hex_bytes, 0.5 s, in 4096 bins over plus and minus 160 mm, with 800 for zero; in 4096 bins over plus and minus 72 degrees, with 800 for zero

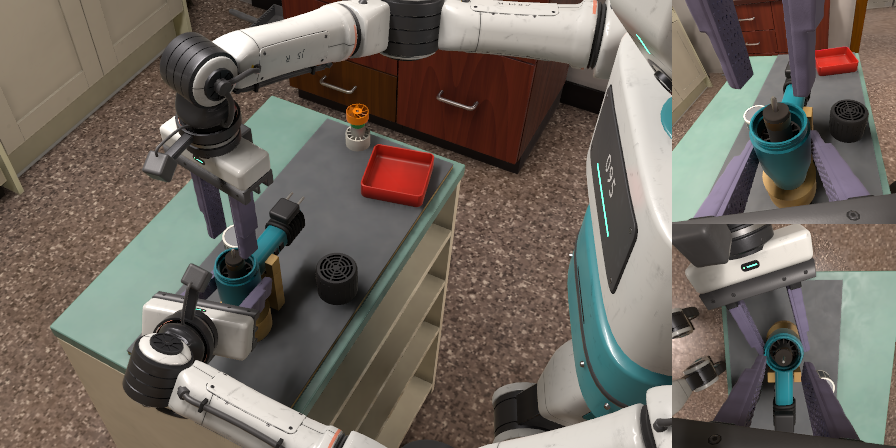R -154 739 632, 0 100 0, -78 0 63, 44. L -155 836 630, 20 53 82, 97 1 -24, 59. Base. Camera 1721, -2 75 66, 100 3 0

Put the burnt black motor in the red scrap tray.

8397F18348047F57F8B888008008008008008009D2800800800
